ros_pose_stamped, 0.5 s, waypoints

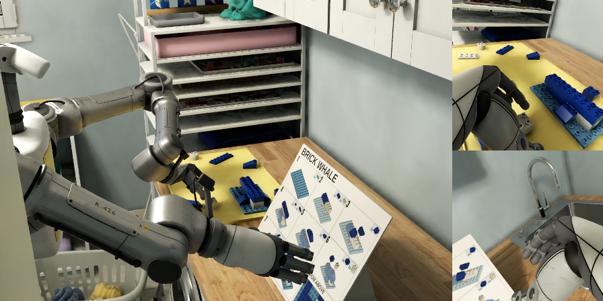R 537 -514 244, 67 47 -57, 57 -82 0, 49, tips 13 18 134, 25 83 135, 7 84 136, -11 84 131. L 543 158 61, 65 -17 -74, -27 -96 -2, 35, tips 13 -15 134, 17 -86 135, 7 -47 80, -11 -44 71. Base. Camera 221 -1362 796, 22 90 -36, 97 -25 -4
right_pose: {position: {x: 0.5372, y: -0.5135, z: 0.2444}, orientation: {x: -0.845, y: -0.267, z: -0.442, w: 0.138}}
right_gripper: {position: 0.0495}
right_thumb: {thumb_x: 0.0132, thumb_y: 0.0179, thumb_z: 0.1342}
right_index: {index_x: 0.0246, index_y: 0.0832, index_z: 0.1353}
right_middle: {middle_x: 0.0066, middle_y: 0.0840, middle_z: 0.1358}
right_ring: {ring_x: -0.0112, ring_y: 0.0843, ring_z: 0.1314}
left_pose: {position: {x: 0.5426, y: 0.1578, z: 0.0609}, orientation: {x: 0.925, y: -0.129, z: 0.355, w: 0.041}}
left_gripper: {position: 0.0355}
left_thumb: {thumb_x: 0.0127, thumb_y: -0.0150, thumb_z: 0.1343}
left_index: {index_x: 0.0165, index_y: -0.0861, index_z: 0.1352}
left_middle: {middle_x: 0.0070, middle_y: -0.0472, middle_z: 0.0798}
left_ring: {ring_x: -0.0107, ring_y: -0.0435, ring_z: 0.0710}
base: {forward: 0.0000, left: 0.0000, turn_left: 0.000}

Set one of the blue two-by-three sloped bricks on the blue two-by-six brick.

right_pose: {position: {x: 0.5367, y: -0.5136, z: 0.2442}, orientation: {x: -0.845, y: -0.268, z: -0.442, w: 0.138}}
right_gripper: {position: 0.0493}
right_thumb: {thumb_x: 0.0131, thumb_y: 0.0183, thumb_z: 0.1342}
right_index: {index_x: 0.0246, index_y: 0.0834, index_z: 0.1354}
right_middle: {middle_x: 0.0069, middle_y: 0.0841, middle_z: 0.1353}
right_ring: {ring_x: -0.0113, ring_y: 0.0848, ring_z: 0.1313}
left_pose: {position: {x: 0.4681, y: 0.1902, z: 0.0524}, orientation: {x: 0.938, y: 0.063, z: 0.340, w: -0.027}}
left_gripper: {position: 0.0357}
left_thumb: {thumb_x: 0.0128, thumb_y: -0.0147, thumb_z: 0.1343}
left_index: {index_x: 0.0166, index_y: -0.0862, index_z: 0.1352}
left_middle: {middle_x: 0.0070, middle_y: -0.0472, middle_z: 0.0799}
left_ring: {ring_x: -0.0103, ring_y: -0.0432, ring_z: 0.0710}
base: {forward: 0.0000, left: -0.0001, turn_left: 0.000}
